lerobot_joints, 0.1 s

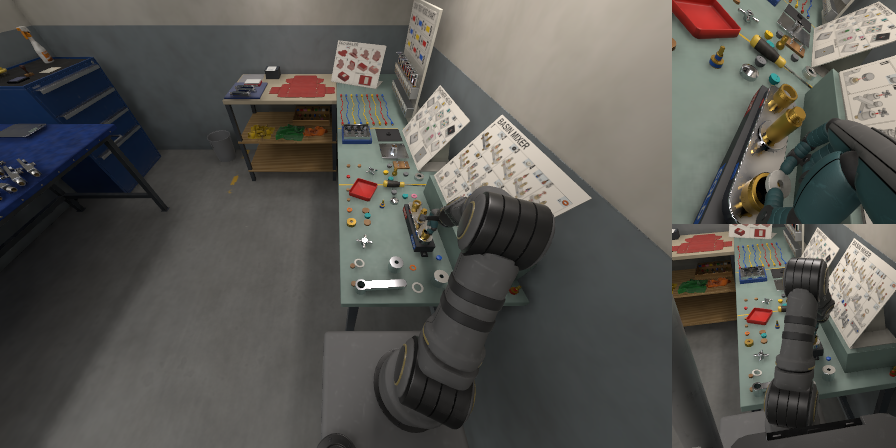R joints 22 29 -3 106 37 16 -39, 516 -172 894, -4 10 -99, 95 -30 -7, 9, tips 15 23 91, 15 53 92, 5 38 54. Torso joints 548. Base. Head 0 50. Camera 17 158 1516, 64 0 -77, 0 -100 0
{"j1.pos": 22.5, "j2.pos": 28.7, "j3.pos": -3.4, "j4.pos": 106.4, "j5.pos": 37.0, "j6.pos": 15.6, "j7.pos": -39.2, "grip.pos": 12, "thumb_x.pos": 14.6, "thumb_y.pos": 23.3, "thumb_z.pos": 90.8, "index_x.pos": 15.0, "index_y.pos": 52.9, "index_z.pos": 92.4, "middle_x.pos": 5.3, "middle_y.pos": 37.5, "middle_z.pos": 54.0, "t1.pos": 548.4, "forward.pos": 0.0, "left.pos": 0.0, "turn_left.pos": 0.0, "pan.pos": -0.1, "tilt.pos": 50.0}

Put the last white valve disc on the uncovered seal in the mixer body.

{"j1.pos": 23.8, "j2.pos": 30.5, "j3.pos": -2.0, "j4.pos": 106.0, "j5.pos": 37.8, "j6.pos": 14.8, "j7.pos": -40.3, "grip.pos": 0, "thumb_x.pos": 14.4, "thumb_y.pos": 26.0, "thumb_z.pos": 88.9, "index_x.pos": 15.7, "index_y.pos": 48.0, "index_z.pos": 90.4, "middle_x.pos": 5.3, "middle_y.pos": 37.5, "middle_z.pos": 53.9, "t1.pos": 548.5, "forward.pos": 0.1, "left.pos": 0.0, "turn_left.pos": 0.0, "pan.pos": -0.1, "tilt.pos": 50.0}
